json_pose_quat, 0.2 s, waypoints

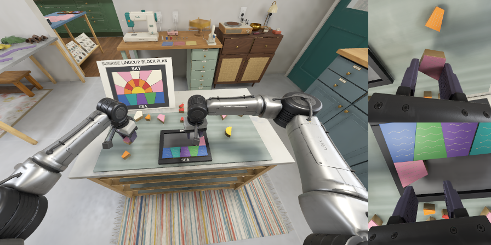R 495 -242 824, 0 0 -100, 35 94 0, 45. L 624 33 835, 1 1 -100, 77 63 1, 36. Base. Head -29 51. Camera 227 -37 1318, 55 -31 -77, -49 -87 0
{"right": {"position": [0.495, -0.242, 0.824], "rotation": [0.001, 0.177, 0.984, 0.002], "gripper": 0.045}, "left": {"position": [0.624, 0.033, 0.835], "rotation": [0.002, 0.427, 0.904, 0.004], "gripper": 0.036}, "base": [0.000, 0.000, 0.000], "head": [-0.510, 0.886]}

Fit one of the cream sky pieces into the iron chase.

{"right": {"position": [0.499, -0.295, 0.824], "rotation": [0.001, 0.211, 0.977, 0.002]}, "left": {"position": [0.600, -0.010, 0.835], "rotation": [0.002, 0.383, 0.924, 0.004], "gripper": 0.030}}
